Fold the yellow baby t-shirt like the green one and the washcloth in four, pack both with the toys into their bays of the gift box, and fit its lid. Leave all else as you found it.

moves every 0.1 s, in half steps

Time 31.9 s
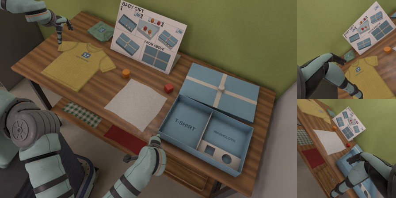C556 R514696320500600500530500595080t513490603i518589604m503590605e456670251 L417664439500600500470500405080t513510603i518411604m503410605e337602422

R498496500 L498498498
B503504497
L496496500 B509514488
B517525477
B525535468
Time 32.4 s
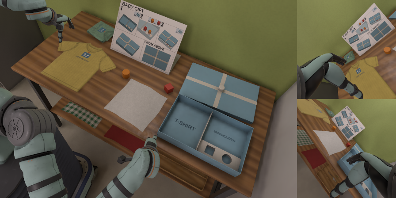C556 R508697318500600500534500594080t513490603i518589604m503590605e448669253 L418663442500600501465501406080t513510603i518411604m503410605e336602429

R489492511 B530542462
B532544460
B530541462
L508498494 B525534468
B517525478
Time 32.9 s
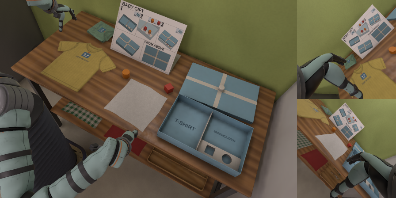C556 R489696324500600499547501588080t513490603i518589604m503590605e422670265 L416664460500600499453499412080t513510603i518411604m503410605e335602454

B508513489
hold
hold
hold
hold
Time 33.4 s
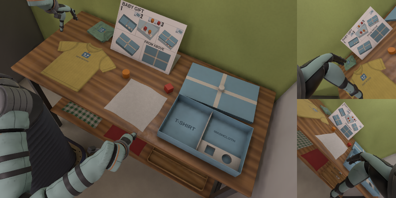C556 R489697322500600500548500588080t513490603i518589604m503590605e418670267 L418663458500600500452500412080t513510603i518411604m503410605e335602458

hold
hold
hold
hold
L498496496
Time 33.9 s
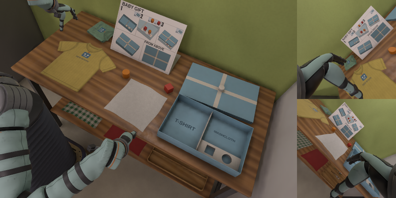C556 R488696323500600500548500588080t513490603i518589604m503590605e418670267 L417663459500600500452500412080t513510603i518411604m503410605e335602458

R498504500e500486492 L498504500e502502498
R498518502e499472486 L498522502e504508496
R496532502e497476488 L496538502498500500500e508518496
R496544500e496488494 L498548502e510526499
R498542500500500500500e498502498 L498544502e508530500
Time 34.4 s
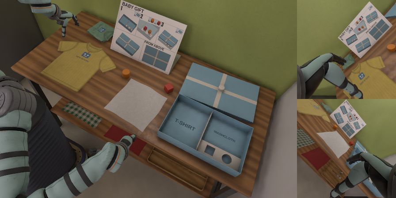C556 R488705323500600499548501588080t513490603i518589604m503590605e417665265 L417674460500600499452499412080t513510603i518411604m503410605e336606458

R498540500e500510502 L498538500e508530502
R498534500e498510504 L498532498e506526502
R498528498e498508504 L496526498e504522498
R496518498e496508506 L494516498e502520498
R496504498e496500502 L494500498502500500500e500506496
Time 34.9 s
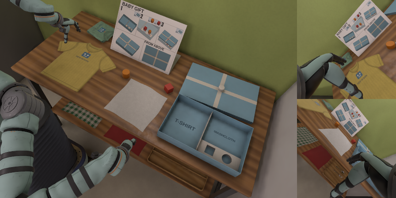C556 R488714323500600499548501588080t513490603i518589604m503590605e416667266 L417682460500600499452499412080t513510603i518411604m503410605e337613458

Re498496500 Le502496494
hold
hold
hold
hold
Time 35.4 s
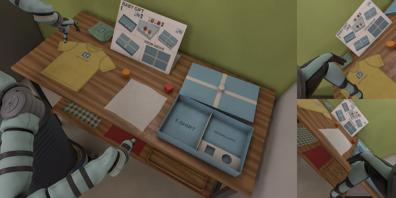C556 R488714323500600500548501588080t513490603i518589604m503590605e416667265 L417681459500600500452500412080t513510603i518411604m503410605e337612457

L498502496496500500500
L497508486490500497500
L493516474480500497500e498508508
L492524461470498496500e495508510
L491528447460498494500e491514516
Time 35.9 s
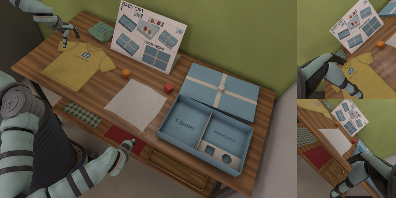C556 R488714323500600499548501588080t513490603i518589604m503590605e416666265 L417686452502598482453485413080t513510603i518411604m503410605e336614459

L490528435450496491500e489520519
L490526425440492491500e487526523
L491516415432486490500e485528525
L491504407423480488500e480530527
L497488404413472485500e478536529
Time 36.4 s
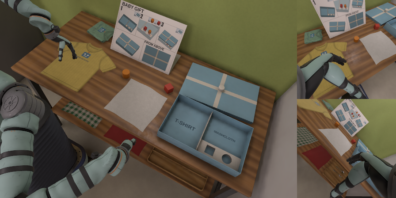C556 R488714323500600499548501588080t513490603i518589604m503590605e416667265 L416690427518568429459439432080t513510603i518411604m503410605e332620465

L503468408405462487500e476546533
L513448419392450490500e474554535
L525430441380436495500e478562535
L534420474370424503500
L538420508359418512500
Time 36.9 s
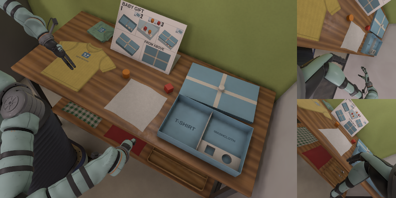C556 R488714323500600499548501588080t513490603i518589604m503590605e416667265 L424670412569477431476403508080t513510603i518411604m503410605e326633474

L534438544351416520500
L524460573344418523500e481602521
L509488595342420525500e479604515
L490518604342424525500e475606509
L472550603345424521500e474606503
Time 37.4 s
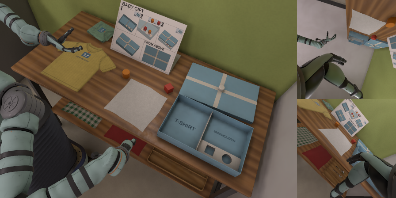C556 R488714323500600499548501588080t513490603i518589604m503590605e416667265 L428667439586483548450480584080t513510603i518411604m503410605e320659479

L453572595351424518500e472600494
L435586580359424514500e469596488
L420596564371422513500e469594482
L411598545385422512500e469588478
L406592529399424510500e467580474
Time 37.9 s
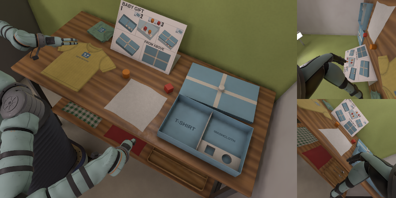C556 R488714323500600499548501588080t513490603i518589604m503590605e416667265 L407695457536572559409540508080t513510603i518411604m503410605e311684475

L403582517413426509500e468574470
L405572509427430508500e468566468
L410562503441434509500e470560468
L416550499451440509500e474552468
L424540498461448508500e474546468
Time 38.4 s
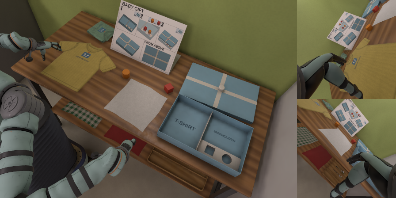C556 R488714323500600499548501588080t513490603i518589604m503590605e417667265 L382714457506598518425517436080t513510603i518411604m503410605e300702467

L432530498472454506500e476540471
L442524499480462505500e480532473
L452518499484468503500e483526477
L462512500488474503500e487520481
L472508500492482504500e491514485
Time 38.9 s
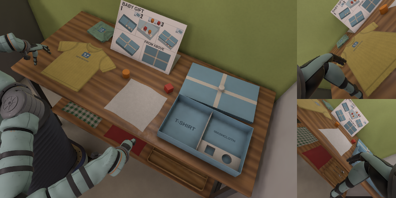C556 R488714323500600499548501588080t513490603i518589604m503590605e417667265 L369720456500600501448501415080t513510603i518411604m503410605e294710460

L480506499496488502500e493510490
L488502499e496506496
L494498500500498500500e500502500
L498498500e502500500
Le500498500
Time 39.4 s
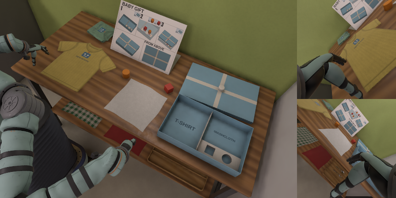C556 R488714323500600499548501588080t513490603i518589604m503590605e417667266 L367721456500600500452500412080t513510603i518411604m503410605e293712458

hold
hold
R494502506502500502500
R487512519507502510500e508520504
R480524537511504519500e512536507
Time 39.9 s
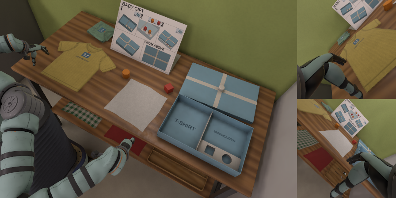C556 R487716325496600502548500588080t513490603i518589604m503590605e417669266 L367721456500600500452500412080t513510603i518411604m503410605e293711458

R471538554515506527500e521548513
R462546574518506537500e527562522
R451546593519504547500e538576530
R438544611517500553500e546582541
R427540624513496557500e551588553
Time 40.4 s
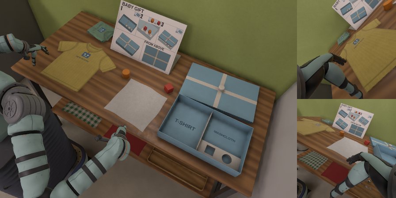C556 R472730352454587518550508586080t513490603i518589604m503590605e426687273 L367721456500600500452500412080t513510603i518411604m503410605e293711458

R418528636509492561500e558588567
R408514641503486560500e563586584
R398502640493482558500e567580598
R392490632483476549500e568572612
R389484620474470537500e567558624
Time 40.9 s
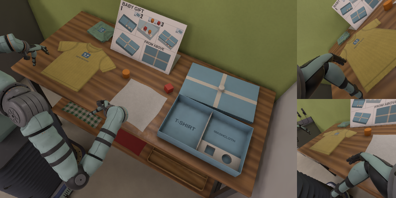C556 R443731389415552501523536590080t513490603i518589604m503590605e444710297 L367721456500600500452500412080t513510603i518411604m503410605e293711458

R388486604467468516500e565542632
R391492586463468490500e560528638
R406502571464470464500e554512639
R427506560475478441500e546496637
R449502555490488427500e537484628
